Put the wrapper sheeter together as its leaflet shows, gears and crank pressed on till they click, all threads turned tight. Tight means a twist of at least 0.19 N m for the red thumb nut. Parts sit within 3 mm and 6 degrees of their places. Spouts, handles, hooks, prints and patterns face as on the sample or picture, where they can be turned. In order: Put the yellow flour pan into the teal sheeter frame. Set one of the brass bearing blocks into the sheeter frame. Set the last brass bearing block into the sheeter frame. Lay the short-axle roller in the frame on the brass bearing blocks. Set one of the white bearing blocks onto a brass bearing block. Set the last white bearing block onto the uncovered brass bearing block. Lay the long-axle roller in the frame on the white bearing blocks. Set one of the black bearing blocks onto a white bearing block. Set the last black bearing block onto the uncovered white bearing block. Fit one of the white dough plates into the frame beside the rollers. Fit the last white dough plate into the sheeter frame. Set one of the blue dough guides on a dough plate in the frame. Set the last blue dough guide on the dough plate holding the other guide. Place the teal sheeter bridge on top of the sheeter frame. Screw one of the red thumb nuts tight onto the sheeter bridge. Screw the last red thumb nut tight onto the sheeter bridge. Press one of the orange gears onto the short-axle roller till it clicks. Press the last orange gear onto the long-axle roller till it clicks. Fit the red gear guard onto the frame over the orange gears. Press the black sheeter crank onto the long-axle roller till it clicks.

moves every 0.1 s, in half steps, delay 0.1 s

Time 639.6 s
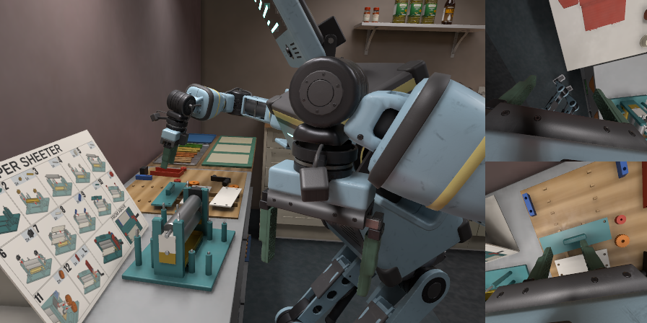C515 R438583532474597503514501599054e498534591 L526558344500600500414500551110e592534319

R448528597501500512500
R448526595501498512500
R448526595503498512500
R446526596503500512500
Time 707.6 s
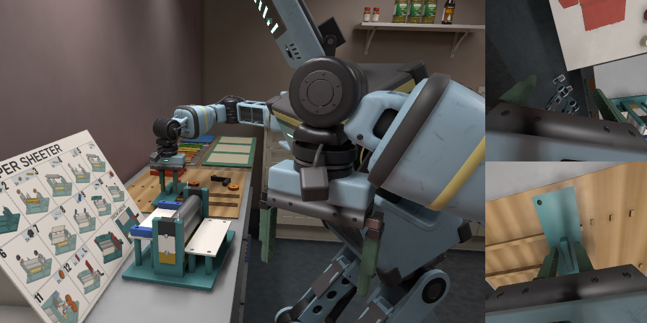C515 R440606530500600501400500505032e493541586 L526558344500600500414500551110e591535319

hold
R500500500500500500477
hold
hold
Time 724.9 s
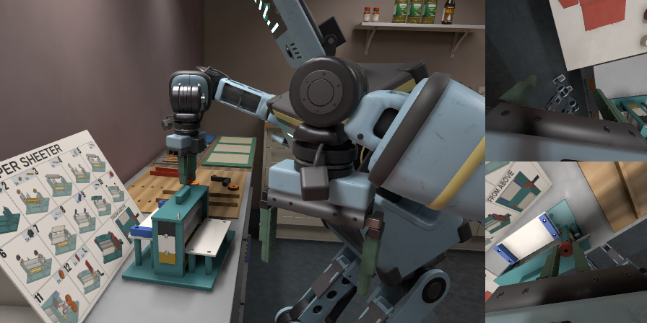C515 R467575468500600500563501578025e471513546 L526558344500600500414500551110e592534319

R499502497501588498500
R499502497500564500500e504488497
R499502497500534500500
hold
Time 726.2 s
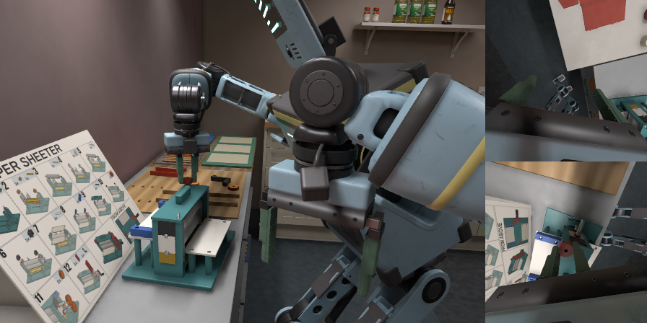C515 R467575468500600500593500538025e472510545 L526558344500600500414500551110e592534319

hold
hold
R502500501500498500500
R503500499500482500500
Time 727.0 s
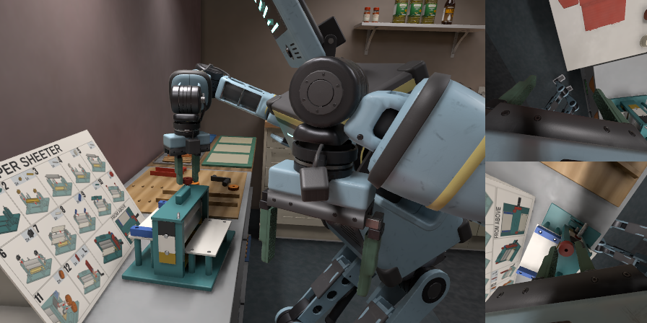C515 R467575468500600500577500564034e471512545 L526558344500600500414500551110e592534319

R500500500500394500500
R500500500500394500500
R500500500500394500500
R498502499498392499500e496514503
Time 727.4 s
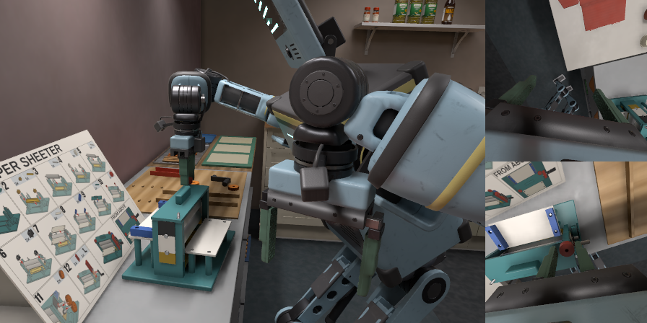C515 R467575468500600500509500600034e470516546 L526558344500600500414500551110e592535319

R500500500498392499500
R500500500500392500500
R500500500499392502500
R500500500499394502500e498510504
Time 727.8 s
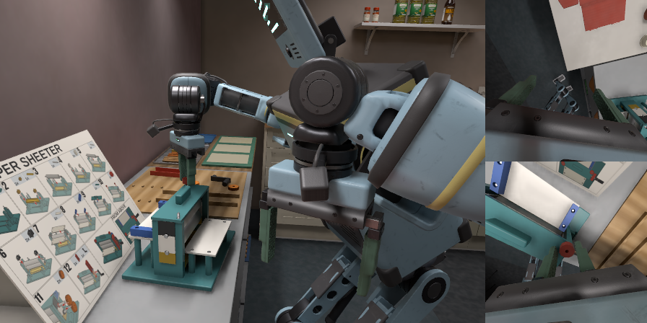C515 R467575468500600500434500575034e469520546 L526558344500600500414500551110e592534319

R499500502500394500500
R500500500500392500500
R500500500500392500500e497512501
R500500500500394500500
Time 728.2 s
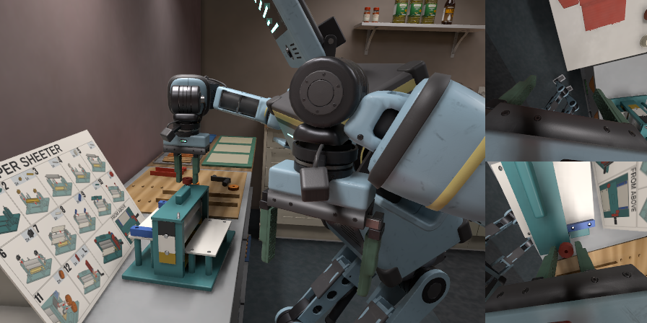C515 R467575468500600499400500495034e468523546 L526558344500600500414500551110e592534319

R500500500500394500500
R500502500500392500500e498510499
R500500500500392500500
R500500500500392500500
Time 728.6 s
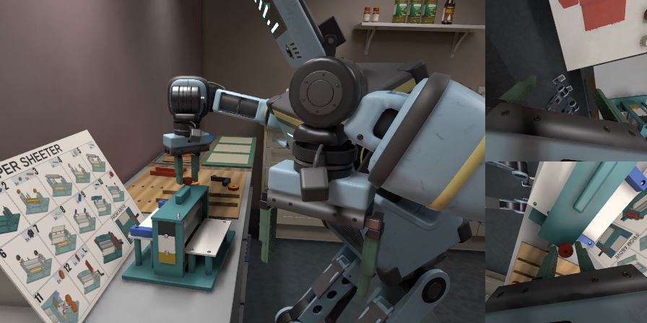C515 R467575468500600500435500424034e468526546 L526558344500600500414500551110e592535319

R500500500500392500500
R500500500500392500500e498510499
R500500500500394500500
R500500500500394500500e499506502
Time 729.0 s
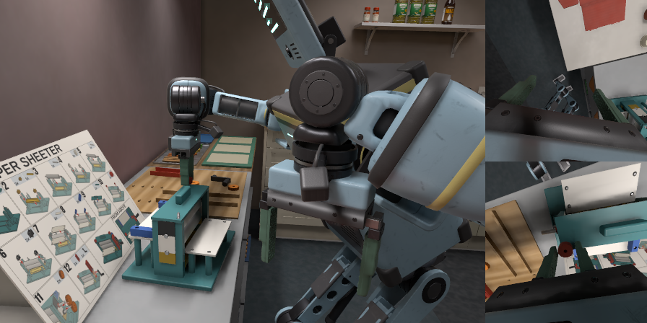C515 R467575468500600500509500400034e467528545 L526558344500600500414500551110e592534319

R500500500500394500500
R500500500500410500500
R500502500500434500500
R500500500500462500500
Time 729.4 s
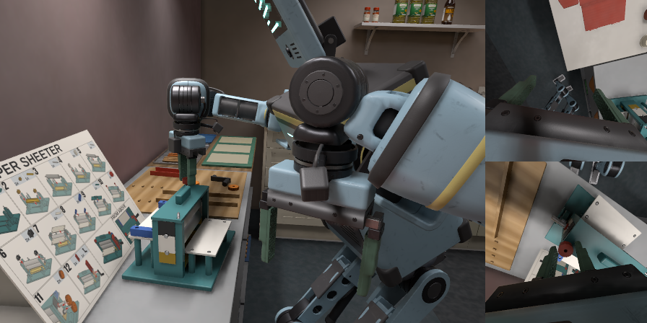C515 R467575468500600500568500426034e467530545 L526558344500600500414500551110e592534319

R500500500500486500500
hold
R500500500500500500490
hold
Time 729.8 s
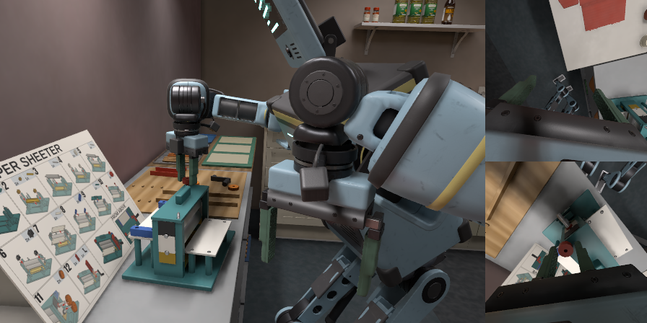C515 R467575468500600500579500439034e467531545 L526558344500600500414500551110e592534319

hold
hold
R500500500500502500500
R500500500500518500497
R500500500500540500500e502488501
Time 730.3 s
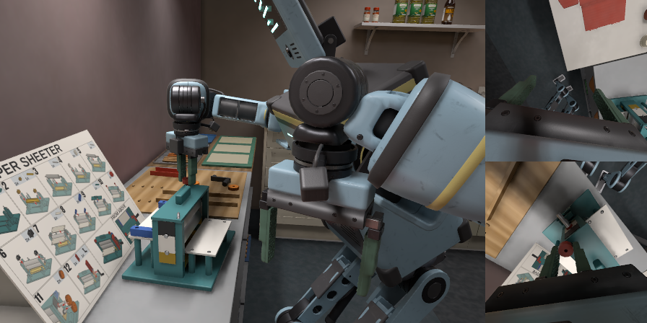C515 R467575468500600500578500437027e467530545 L526558344500600500414500551110e592534319

R501500498500570500500
R501500498500594500500
R501500498500606500500
R501500498500608500500e502486501
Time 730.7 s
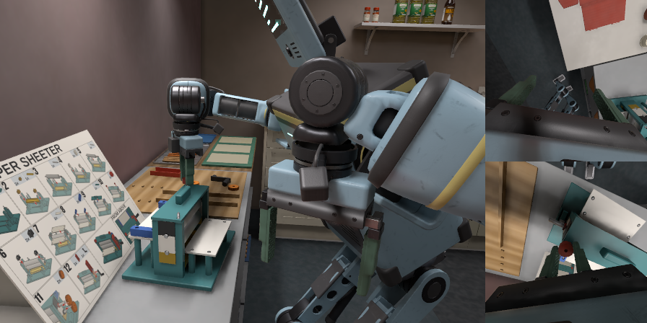C515 R467575468500600500532500405027e467528545 L526558344500600500414500551110e592534319

R501500498500608500500
R501500498500608500500
R502500496500608500500
R502500496500610500500e501488498
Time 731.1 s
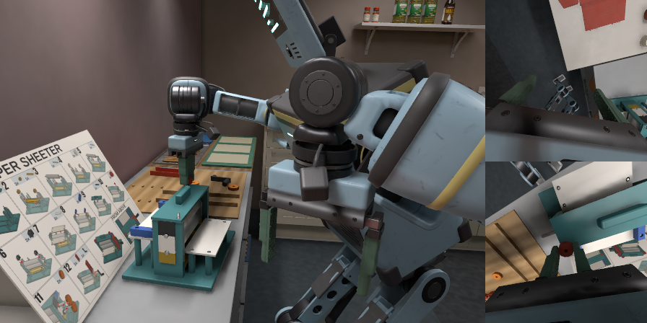C515 R467575468500600500462500407027e468527546 L526558344500600500414500551110e592534319

R502500496500610500500
R502500496498608499500e504482500
R500500496498608499500
R500500496500608500500
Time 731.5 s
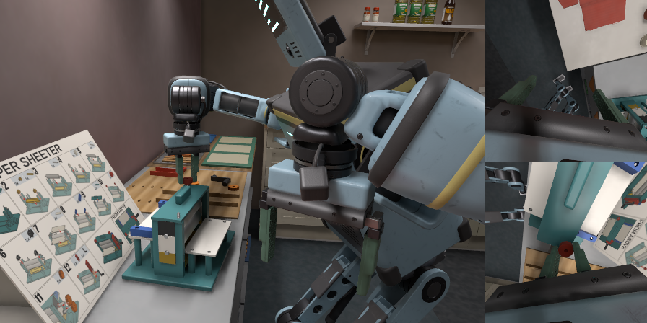C515 R467575469500600500407500464027e468524546 L526558344500600500414500551110e592534319

R500500496500608500500
R500500496500610500500e503484499
R500500496500610500500
R498500495500608500500
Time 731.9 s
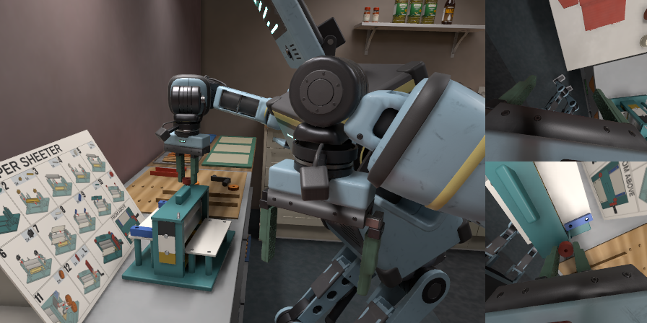C515 R467575469500600500410500544027e469521546 L526558344500600500414500551110e591535319

R498500495500608500500e504484502
R498500495499608502500
R497500496499608502500
R497500496500610500500
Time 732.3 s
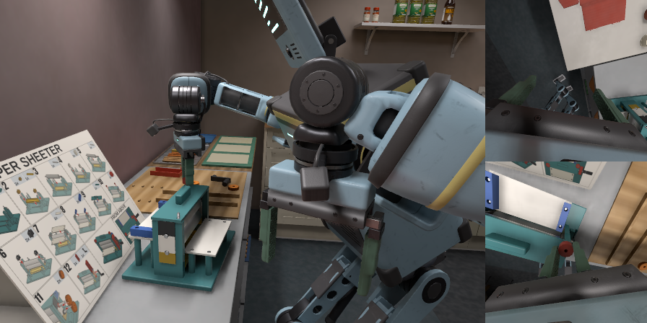C515 R467575468500600500470500595027e470518546 L526558344500600500414500551110e592535319

R497500496500608500500e505480498
R497500496500608500500
R499500497500610500500
R499500497500608500500
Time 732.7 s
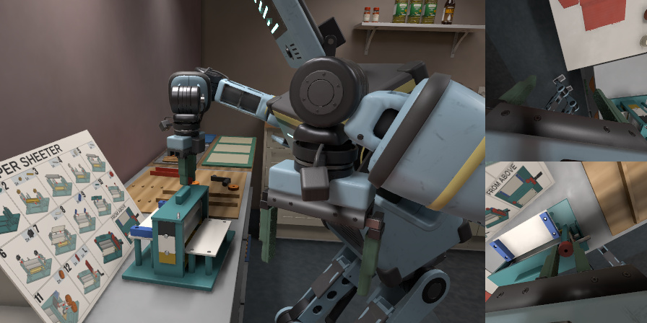C515 R467575468501600500549500587027e471514546 L526558344500600500414500551110e591535319

R499500497502590501500
R498500499502566501500e504482495
R498500499500538500500
hold
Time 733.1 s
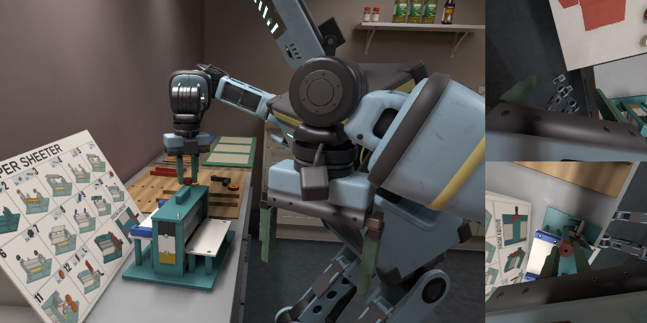C515 R467575468500600500594500535027e472511545 L526558344500600500414500551110e592534319

hold
R499500497500500500500
hold
R500500500
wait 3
R500500500500500500507
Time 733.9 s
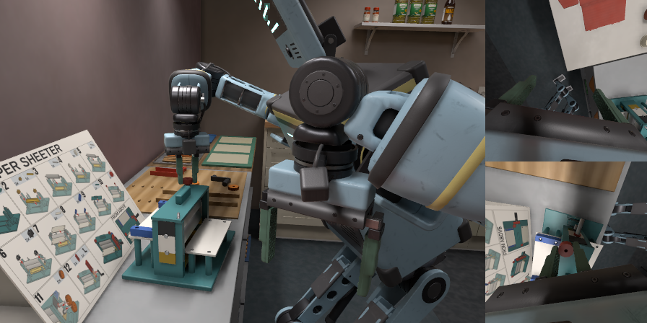C515 R467575468500600500595500532027e472511545 L526558344500600500414500551110e592534319

hold
hold
R500500500500486500500
R500500500500464500500
